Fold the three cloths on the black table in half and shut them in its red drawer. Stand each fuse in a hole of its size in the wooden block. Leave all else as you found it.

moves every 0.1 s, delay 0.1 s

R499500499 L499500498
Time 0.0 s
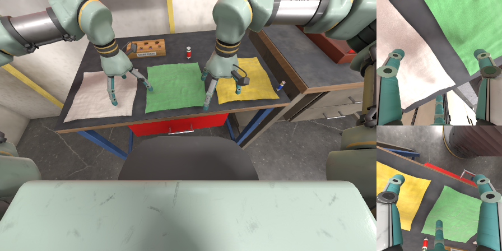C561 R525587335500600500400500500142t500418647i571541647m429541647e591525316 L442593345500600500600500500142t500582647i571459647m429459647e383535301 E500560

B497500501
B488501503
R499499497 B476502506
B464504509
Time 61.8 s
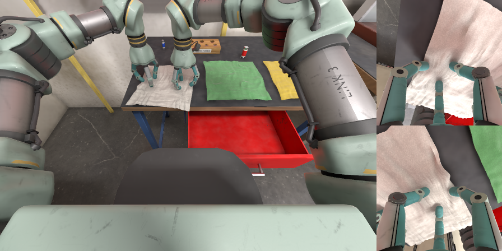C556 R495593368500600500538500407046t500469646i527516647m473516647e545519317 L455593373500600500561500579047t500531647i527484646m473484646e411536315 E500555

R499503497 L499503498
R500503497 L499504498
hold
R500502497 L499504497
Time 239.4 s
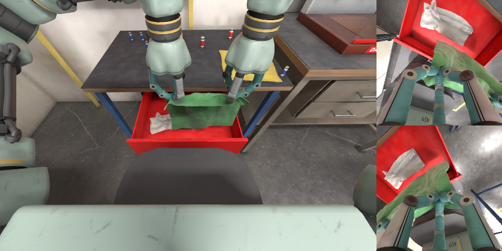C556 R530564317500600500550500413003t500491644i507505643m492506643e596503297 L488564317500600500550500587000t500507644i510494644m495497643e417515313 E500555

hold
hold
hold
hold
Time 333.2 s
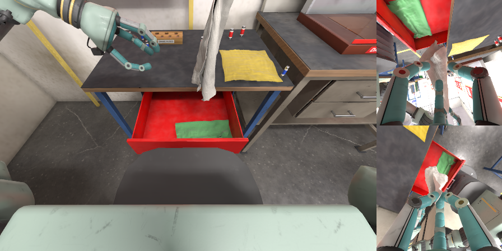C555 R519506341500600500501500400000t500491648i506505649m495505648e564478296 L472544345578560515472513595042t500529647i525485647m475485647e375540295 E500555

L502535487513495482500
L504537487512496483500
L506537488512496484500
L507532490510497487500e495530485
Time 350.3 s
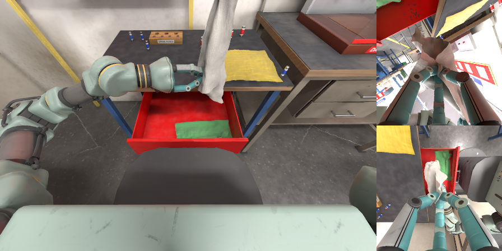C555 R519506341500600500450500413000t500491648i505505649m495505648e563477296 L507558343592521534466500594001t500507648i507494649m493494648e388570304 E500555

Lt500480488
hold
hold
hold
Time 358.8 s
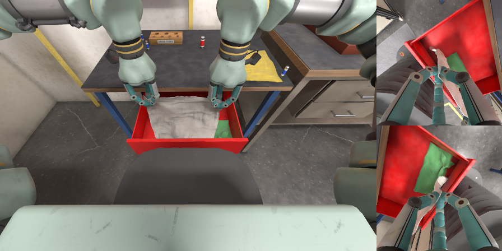C556 R522576322500600499500499400000t500491648i505505649m495505648e589522310 L466576325500600500500500600001t500507648i506494649m493494648e396518305 E500555

R499511515 L499511513
R499511514 L499511513
R499511514 L499512512
R499512513 L499512512
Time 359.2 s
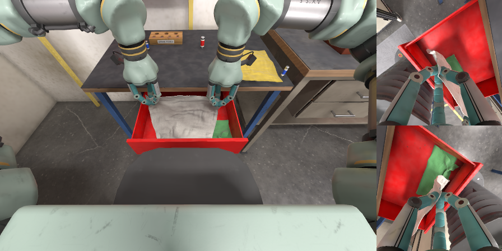C556 R523579327500600499500499400000t500491648i505505649m495505648e589524311 L466579330500600500500500600001t500507648i506494649m493494648e397520306 E500555

R499512512 L499512511
R499511511 L499511510
R498509509 L499509508
R498506506 L499507506
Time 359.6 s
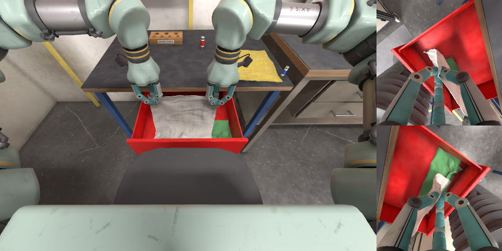C556 R523583331500600499500499400000t500491648i505505649m495505648e588526312 L466583333500600500500500600001t500507648i506494649m493494648e398522308 E500555

R498504503
R499502501
hold
hold
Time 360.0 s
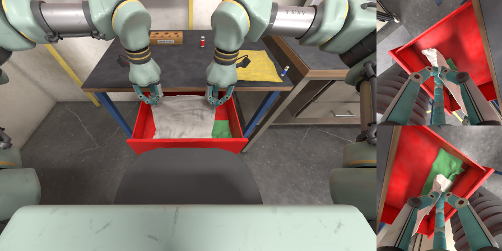C556 R522585333500600499500499400000t500491648i505505649m495505648e588527313 L466585335500600500500500600001t500507648i506494649m493494648e399523308 E500555

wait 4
R499501501501500500500 L499502501501500500500
R499503504 L499504503502500500500
R499506508502500500500 L498507506503500500500
R499508511503500500500 L498509509503500499500
R498510513504500500500 L498511512504500499500
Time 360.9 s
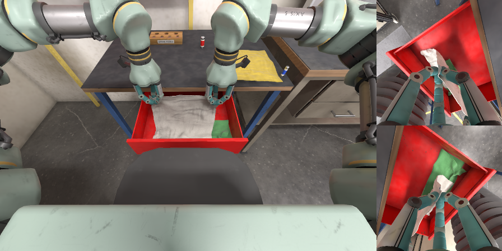C556 R523586334500600500500500400000t500491648i505505649m495505648e588528313 L466586336500600501500499600001t500507648i506494649m493494648e399524309 E500555

R498512515505500500500 L499513513504500499500
R498513516505500500500 L499514514504500500500
R499514516505500501500 L499516514504500500500
R499515516505500501500 L499516515505500500500
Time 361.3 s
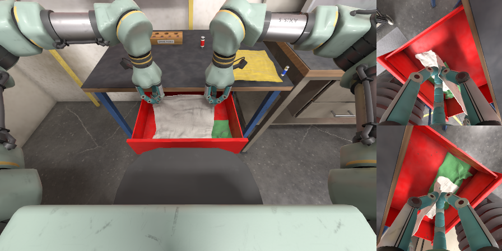C556 R522589339500600505500505400000t500491648i505505649m495505648e587530314 L466589340500600505500495600001t500507648i506494649m493494648e399526309 E500555

R499515516506500500500 L499516515506500500500
R499515517507500500500 L499516516507500500500
R499515517507500500500 L499517516507500500500
R499516516507500500500 L499517516507500500500
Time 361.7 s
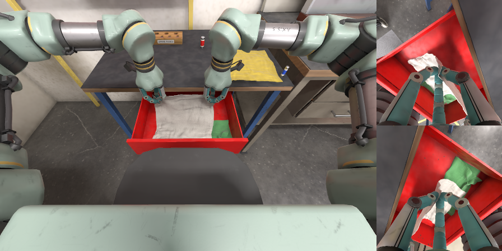C556 R522594345500599511500511401000t500491648i505505649m495505648e587533314 L466595346500599511500489599001t500507648i506494649m493494648e399529311 E500555

R499516514507500500500 L499518513507500500500
R499517509506500500500 L499518508506500500500
R499518503505500500500 L499519503505500500500
R499519496 L499519496
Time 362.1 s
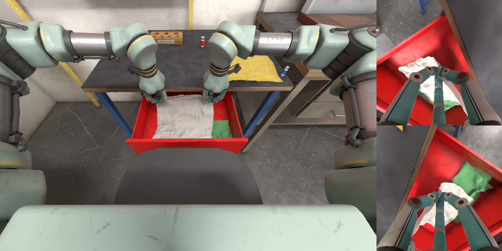C556 R522599350499598518500518402000t500491648i505505649m495505648e587536315 L466600351500598518500482598001t500507648i507494649m493494648e400533312 E500555

R499519491 L499520491
R499519487 L499519487
R499516485499500500500 L499517485499500500500
R499514483498500500500 L499515482498500500500
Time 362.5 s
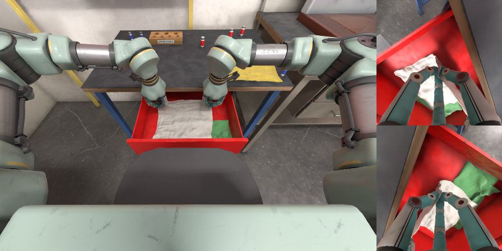C556 R522605349499598521500521402000t500491648i505505649m495505648e588540315 L466606350500598521500479598001t500507648i507494649m493494648e399537312 E500555

R499512482497500500500 L499513481497500500500
R499511480497500500500 L499513479497500499500e504507503
R499511479497500500500 L499512478497500499500
R499511479496500500500 L499511478497500500500
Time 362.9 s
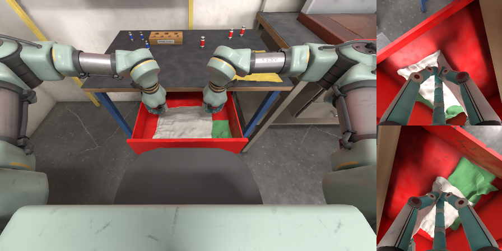C556 R522610344499598518500518402000t500491648i506505649m495505648e589543315 L466611344500598518500482598001t500507648i507494649m493494648e398540312 E500555

R499510479 L499511478497500500500
R499510479496500499500 L499511479497500500500
R499510479 L499511479497500500500
R499511479497500500500 L499511479497500500500
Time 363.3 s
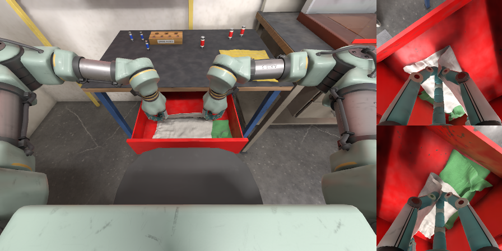C556 R522613337499599515500515401000t500491648i506505649m495505648e590546315 L466615337500599515500485599001t500507648i507494649m493494648e397541312 E500555

R499511479497500500500 L499511479497500500500
R499510480497500500500 L499510479497500500500
R499508481497500500500 L499509481497500500500
R499507484 L499508484
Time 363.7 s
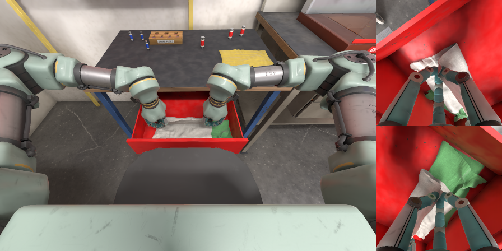C556 R522617331499599511500511401000t500491648i506505649m495505648e590548315 L466618331500599512500488599001t500507648i506494649m493494648e397543312 E500555

R499505487 L499506488498500500500
R499503492499500500500 L499504492
hold
hold
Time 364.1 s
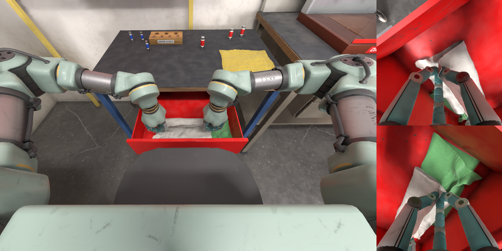C556 R522619327499600509500509400000t500491648i506505649m495505648e590550315 L466620327500600509500491600001t500507648i506494649m493494648e397545312 E500555

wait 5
R499499499
hold
hold
R499502496502500499500 L499502496503500500500
R499505493505500499500 L498505493505500500500
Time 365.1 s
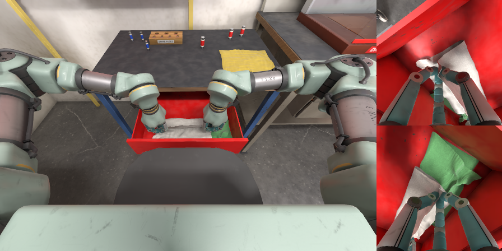C556 R522619327499600509500509400000t500491648i506505649m495505648e590550315 L466621327500600509500491600001t500507648i506494649m493494648e397545312 E500555

R499507490506500499500 L498507490506500500500
R498508489507500500500 L498508489507500500500
R498508489507500500500 L498508489507500500500
R499508489507500500500 L498508489507500500500
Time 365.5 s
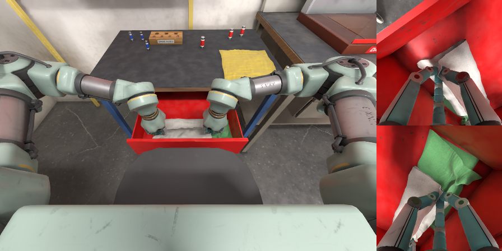C556 R522621324500599516500516401000t500491648i505505649m495505648e590551315 L466623324500599516500484599001t500507648i507494649m493494648e396546312 E500555

R499506491
hold
hold
L499501498
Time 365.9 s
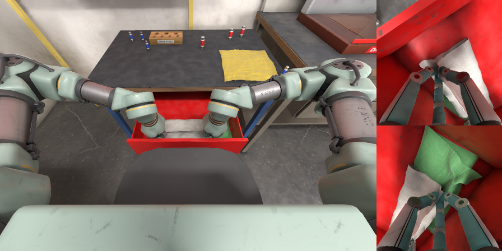C556 R522623322500598521500521402000t500491648i505505649m495505648e589553316 L466624323500598521500479598001t500507648i507494649m493494648e397548312 E500555

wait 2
Rt500519489m520486484 Lt500481489i477515483m521514484
Rt500512493i486490489m512491490 Lt500489492i485511488m514509489
Rt500498496i501499495m498499496 Lt500503497i500502495m500502496
Rt500490498i510504498m489504499 Lt500511498i509497497m492497498
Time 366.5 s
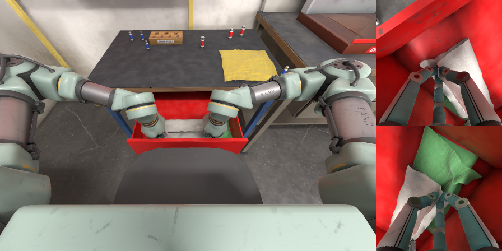C556 R522623322500598520500520402000t500491648i506505648m495505648e589553316 L466624322500598521500479598001t500507648i507495648m493495648e397548312 E500555

Rt500489499i511505499m488505499 Lt500512500i511495499m490495500
Ri510505501m489505501 Lt500511501m490495501
Rt500497501i505502501m495503501 Lt500504500i505497501m495497501
Lm499499500
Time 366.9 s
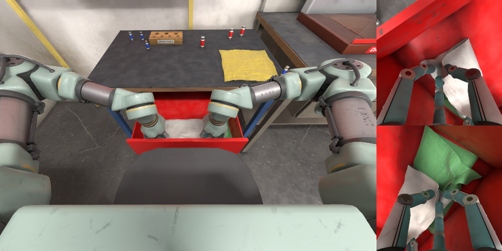C556 R522623322500598520500520402022t500480646i516509646m483509646e589553315 L466624322500598521500479598022t500520647i516491646m484491647e397548312 E500555

Rt500501500 Lt500499500
Rm501500500
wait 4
R499496497498500499500 L499496497498500500500
R498491495496500499500 L499491495496500500500
R498483495494500500500 L500483495494500500500
R498477496493500500500 L501477496492500500500
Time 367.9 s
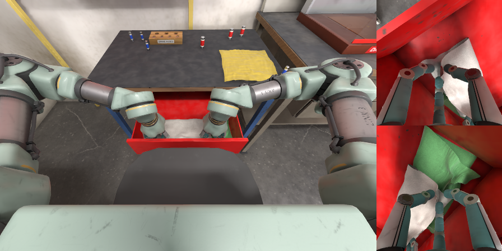C556 R522622322500598519500519402023t500481647i517509647m483510647e589552316 L466623322500598519500481598023t500519647i517490647m483490647e396547312 E500555

R499472498492500500500 L502471498492500500500
R499468500492499500500 L502467500492501500500
R499466502494497500500 L502465501494504500500
R499465503495494499500 L501465503495506500500
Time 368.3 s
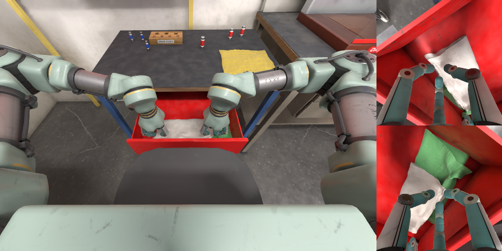C556 R522614321500599511500511401022t500481647i517509647m483510647e590547315 L466615321500599511500489599023t500519647i517490647m483490647e396542311 E500555

R499466504496491499500 L501465505496509500500
R498466507497489499500 L501466507497511500500
R498467509497488500500 L502466509498512500500
R499468512497488500500 L502466512498513500500
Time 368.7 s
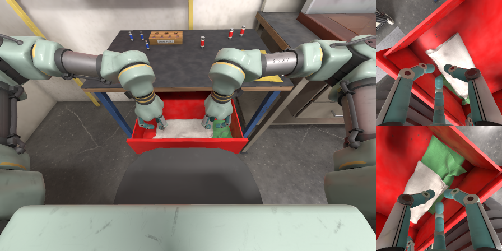C556 R522603322500600506508506401022t500481647i517509647m483510647e590539314 L467604323500600506509494599023t500519647i517490647m483490647e396535310 E500555

R500468514497487499500 L503466514498513500500
R500468516498487499500 L503467516497513500500
R500471517498488499500 L503470517498512501500
R500474516498489500500 L502473516498510501500
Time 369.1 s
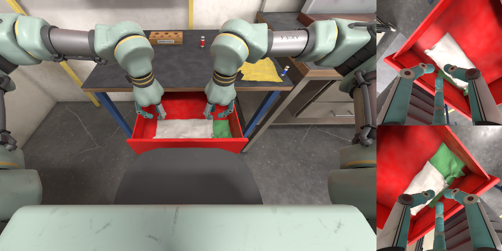C556 R522593327500600503522502403022t500481647i517509647m483510647e589531313 L468593327501600503523497597023t500519647i517490647m483490647e397527309 E500555

R500479514498491500500 L502478514498509500500
R499483511499493500500 L501483511499507500500
R499490507 L500490506
L499494503500502500500
